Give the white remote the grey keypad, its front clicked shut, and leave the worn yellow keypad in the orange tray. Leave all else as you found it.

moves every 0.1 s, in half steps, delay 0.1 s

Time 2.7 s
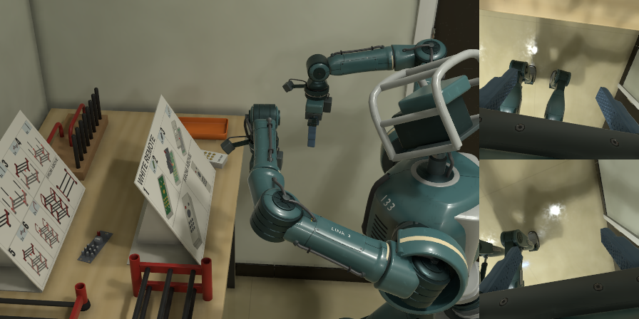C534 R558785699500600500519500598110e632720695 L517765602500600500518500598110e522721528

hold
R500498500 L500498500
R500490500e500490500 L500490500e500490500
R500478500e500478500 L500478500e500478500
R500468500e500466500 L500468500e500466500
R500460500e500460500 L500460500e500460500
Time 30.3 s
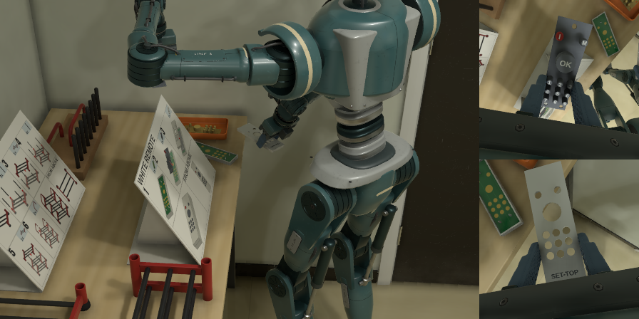C534 R525803716467586538576500565051e595751750 L449735695499600500596501529035e451685621

L577562553500474498500
L565580540500474498500
L557592532502474500500e498528547
L550600527502472500500e499532543
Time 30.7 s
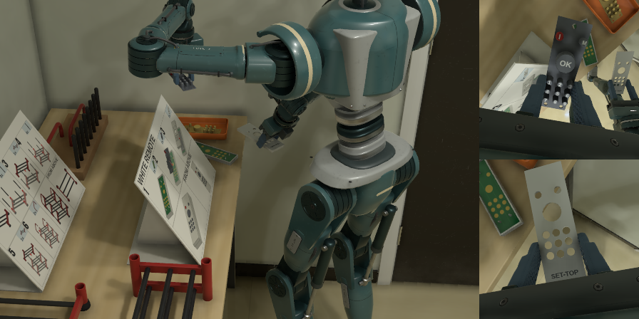C534 R525803716467586538576500565051e595751750 L467749707500600499588500548035e450690636

L544602526502472500500e503538544
L538606524500472498500e505546544
L536606522500472498500e509544547
L533606519500470500500
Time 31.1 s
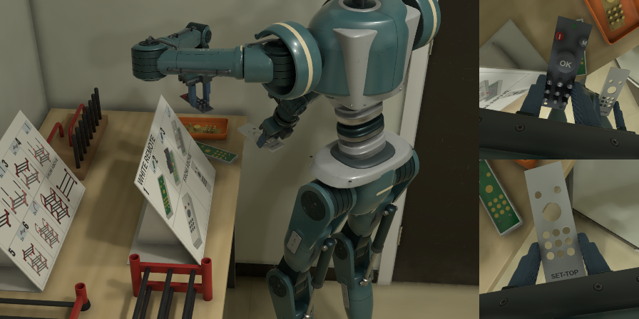C534 R525803716467586538576500565051e595751749 L475768712500600500578500563035e451696644

L530606521502470500500
L528608520502468500500
L526606520502468500500
L523590517500474500500
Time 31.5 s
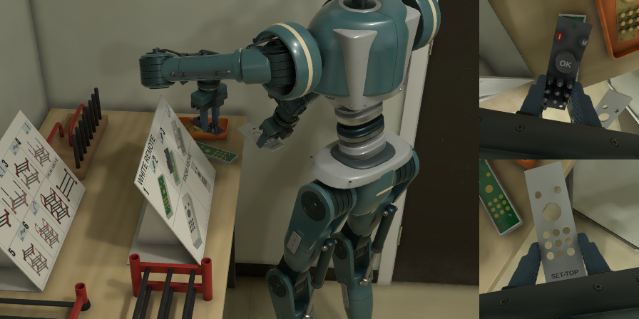C534 R525803716467586538576500565051e595751750 L482791716500600500562500579035e454708653

L516566512500480500500
L509536506
L503512503e503502507
hold
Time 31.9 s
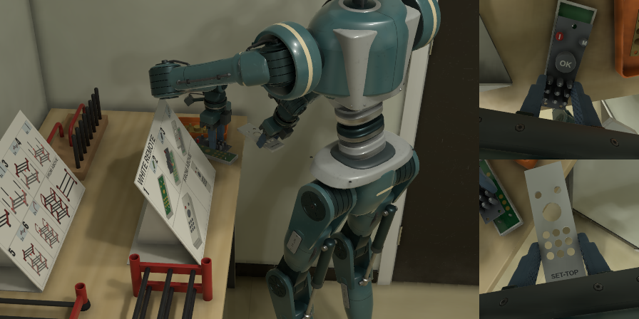C534 R525803716467586538576500565051e595751750 L486806719500600500549500587035e458717658

hold
L500500500500500500500
hold
L498506500
L498520500
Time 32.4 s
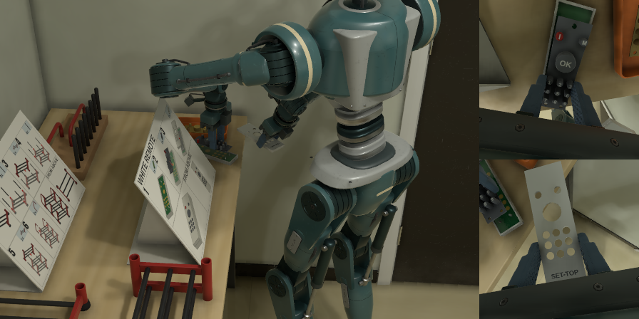C534 R525803716467586538576500565051e595751750 L486807719500600500549500587035e458717659

L500528500
L500524500
L500518500
L500516500
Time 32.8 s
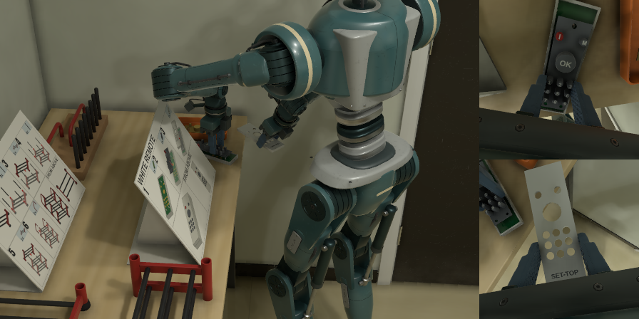C534 R525803716467586538576500565051e595751750 L485811719500600500549500587035e459719659

L500512500
L500506500
hold
hold
L500500500500500500511
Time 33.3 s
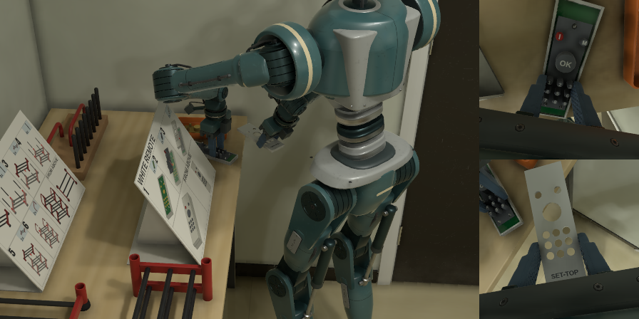C534 R525803716467586538576500565051e595751750 L486814719500600500549500587035e460721659

hold
hold
hold
R498500500 L500496500
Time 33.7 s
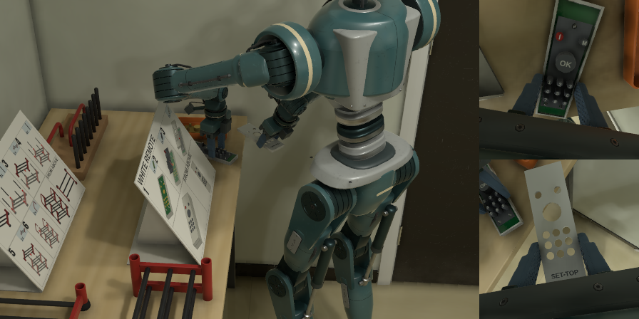C534 R525803716467586538576500565051e595751750 L486814719500600500549500587046e460721659

R486500499500488500500 L498476502
R469500500498476500500 L493454505500500500460
R453500500498470498500 L477440513498500498460
R438502501500472500500 L459440522497500495460e488464499
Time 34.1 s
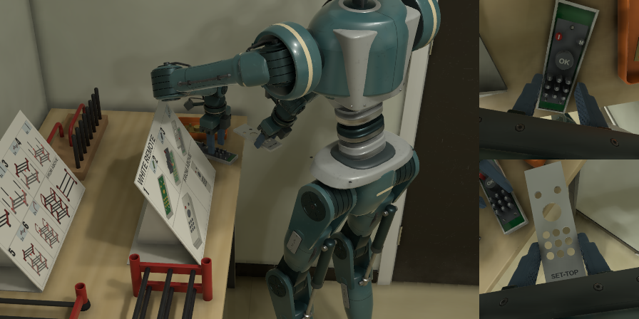C534 R521803716463587534568500573051e593749751 L485807720500600500549500587038e458717658

R420504501500476500500 L442454531494500491467e495470513
R409504503500478500500 L435470535493500486500
R403506502500482500500 L446482532495500487500
R407510503500486500500e442480475 L461488522496500491500
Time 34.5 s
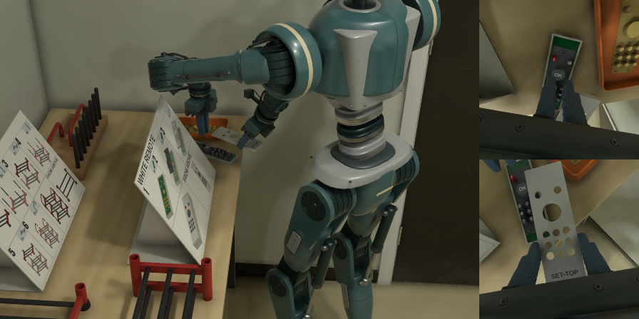C534 R506804717459587528556500583051e585746750 L474799725507600496549500587007e458713660

R426514503 L479494512
R448516503
R475512501500498502500
R494504501 L500500500
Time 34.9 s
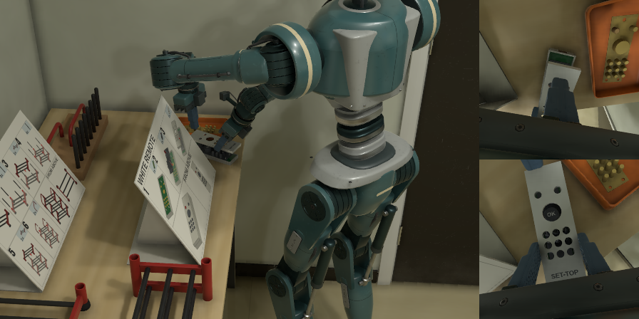C534 R490807718457587525550499586051e575743744 L469797728511599494549500587000e459713663

hold
R500500500
hold
hold
R500516500 L500520500
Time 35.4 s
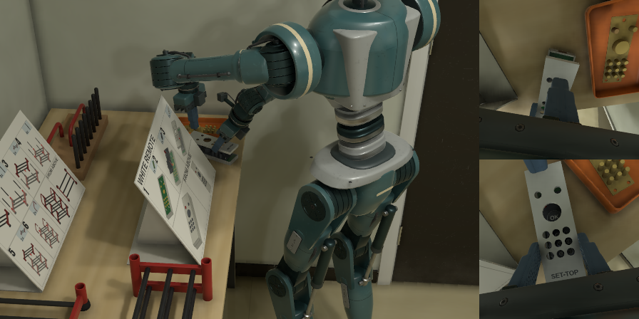C534 R489807718457587525549500587051e574743744 L469797728511599494549500587000e459713663

R498532500 L500542500
R498532500 L500550500
R500522500 L500544500
R500516500 L500538500
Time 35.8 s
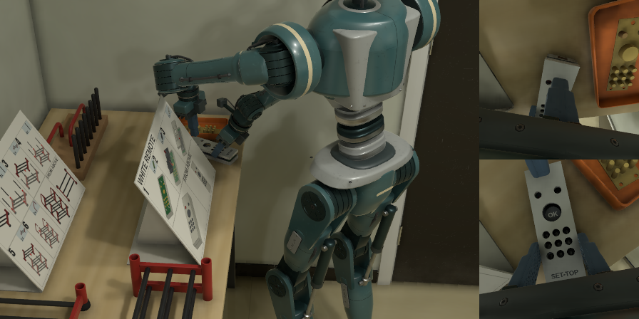C534 R488813718457587525549500587051e574745741 L469806728511599494549500587000e461718665

R500514500 L500530500
R500510500 L500524500
R500510500498500498500 L500518500
R500516500 L500516500
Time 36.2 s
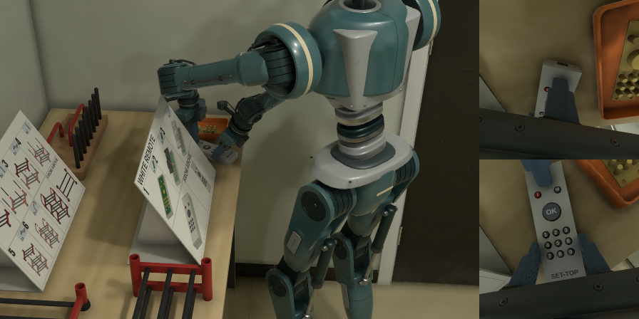C534 R488814718456586525550500587051e575746740 L469811728511599494549500587000e463721666

R500520502497500495500 L500514500
R498520502 L500512500498500500500
L500508500
R500514500498500498500 L500492500
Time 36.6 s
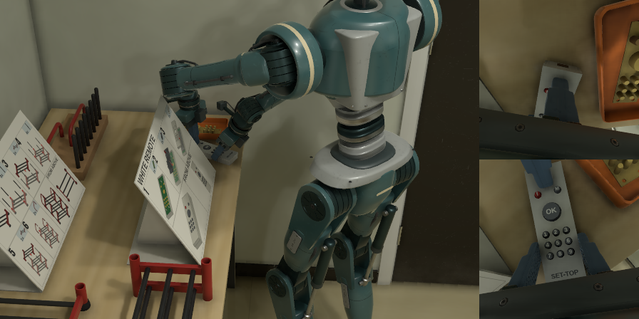C534 R488814717457587525550500587051e574746740 L469812728510599494549500587000e463722666

R502506500498500500500 L500472500e487476493
R502498500 L498446502
R502492500 L498436500
R500490500 L500456500
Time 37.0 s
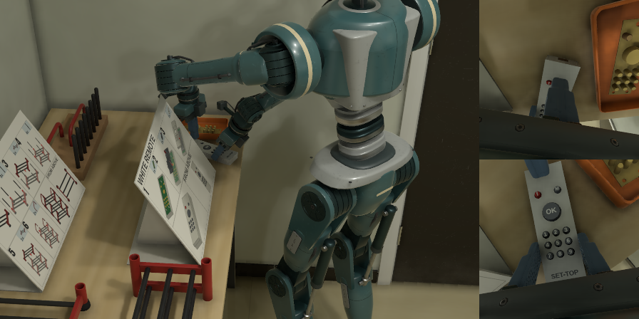C534 R488814717457587525550500587051e575746741 L468804728510599494549500587000e461718665

L500484500500500500500
R500498500502500500500
hold
hold
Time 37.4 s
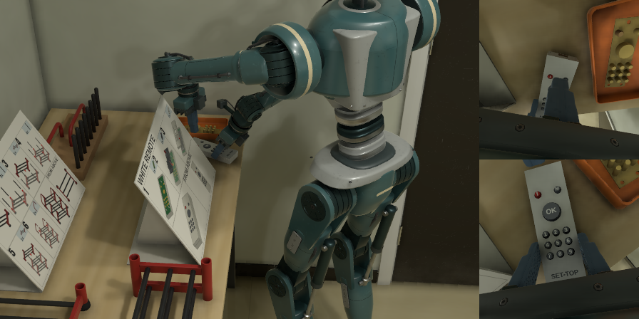C534 R488813718457587525550500587051e575746741 L468801729510599494549500587000e460715664

hold
R500506500e496496501 L500492500500500500540
R500512500 L500482500500500500540
L500474500500500500540
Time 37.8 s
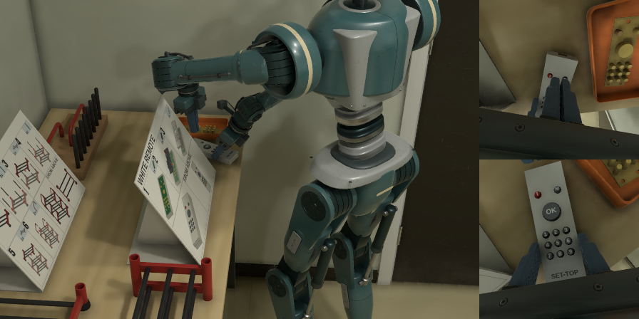C534 R488814718457587525550500587051e574745741 L468799729510599494549500587007e460715664

R500504498500500500519 L500468500500500500540
L500462500500500500540
R500498498 L500460500
R509476496 L500464500
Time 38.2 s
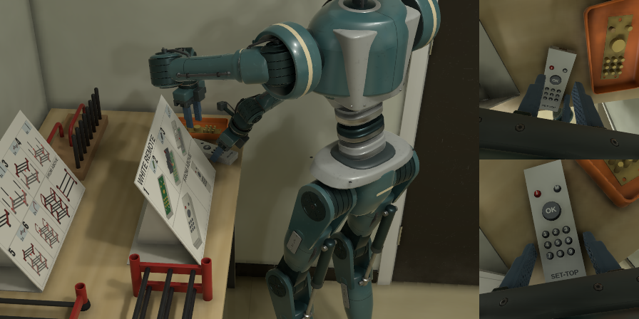C534 R488815717457587525550500587070e574745741 L468792728510599494549500587043e458712662

R521452490 L500470500
R537436481 L500478500
R549436473 L500484500
R546446475e515492524 L500490500
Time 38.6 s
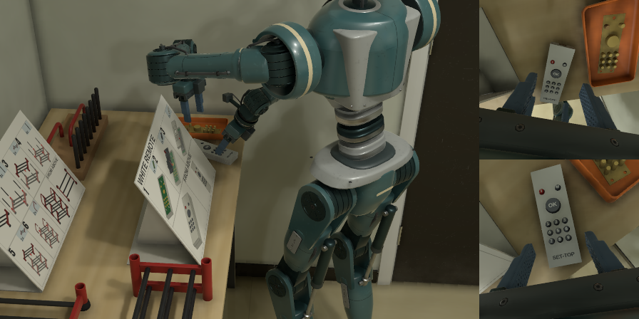C534 R494804714457587525550500587070e577744744 L468786729510599494549500587060e457709661

R535460481
R519480490
R507494497
hold
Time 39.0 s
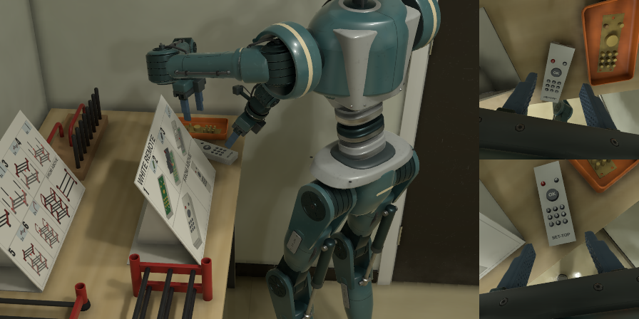C534 R500797711457587525550500587070e579743748 L468786729510599494549500587060e457708661

hold
hold
hold
hold
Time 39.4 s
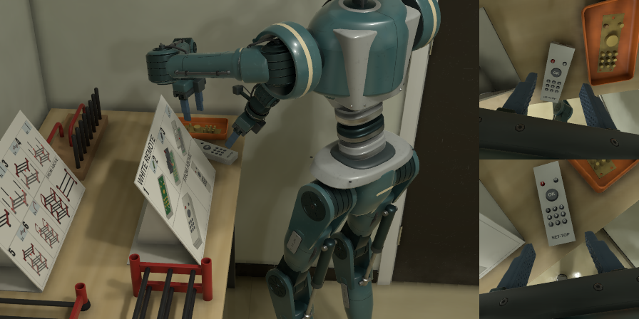C534 R500797711457587525550500587070e579743748 L469786729510599494549500587060e457708661

hold
hold
hold
hold
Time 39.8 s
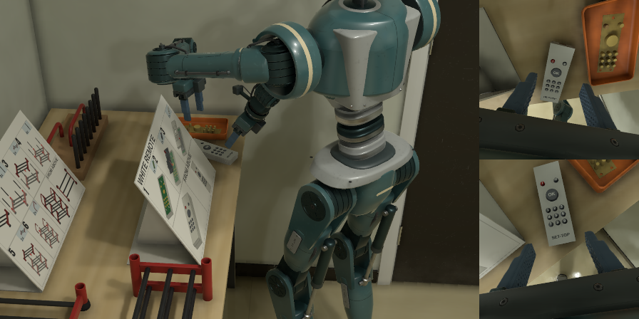C534 R500797711457587525550500587070e579743748 L469786729510599494549500587060e457708661

done
